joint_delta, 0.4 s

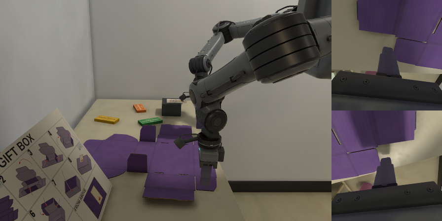R joints 81 47 -114 110 -62 -16 -30, 389 -243 52, 0 0 -100, 0 -100 0, 0. L joints 83 39 -117 109 -62 -15 -23, 389 200 52, 0 0 -100, 0 -100 0, 0. Torso joints 459. Base. Camera 465 879 510, 7 -94 -33, -100 -8 3

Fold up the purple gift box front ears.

R454470491445543483472500 L453471490444539481472501 B500500500
